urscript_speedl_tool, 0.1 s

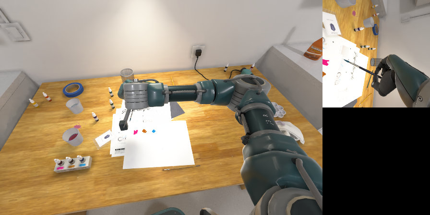R -110 443 424, 29 78 55, -88 0 47, 0, tips 18 36 107, 19 53 108, 6 44 67, -10 42 60, -21 40 54. Base. Head -17 50. Camera 615, 0 77 64, 100 0 0

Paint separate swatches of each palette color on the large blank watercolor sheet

speedl(in_tool([0.091, 0.187, -0.098, -0.20, -0.22, -0.22]), a=5)
rq_move(255)
set_thumb([0.000, 0.000, 0.000])
set_index([0.000, 0.000, 0.000])
set_middle([0.000, 0.000, 0.000])
set_ring([0.000, 0.000, 0.000])
set_little([0.000, 0.000, 0.000])
set_base([0.000, 0.000, 0.00])
set_head([0.00, 0.00])
